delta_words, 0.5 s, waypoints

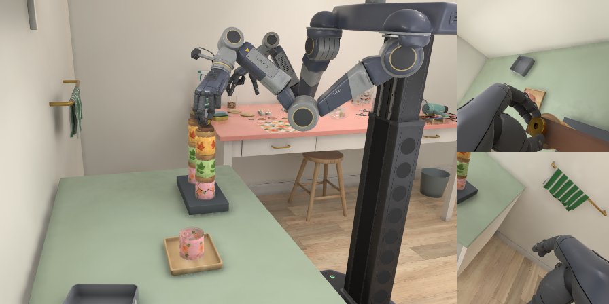R 72 286 1624, 0 100 0, -96 0 -28, 96, tips 15 -12 123, 23 106 124, 6 106 125, -10 40 66, -22 39 60. L -56 270 1092, 0 100 1, 45 -1 89, 21, tips 14 -27 124, 24 -64 125, 6 -63 124, -10 -42 56, -22 -42 51. Base. Camera 1344, 1 32 95, 100 -3 0

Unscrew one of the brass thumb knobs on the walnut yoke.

R left 1 tipaway 0t500500500i500500500m500500500r500500500l500500500 L left 2 up 2 cw 11 open 9t500505500i500495500m500496500r500501501l500501501 B500500500
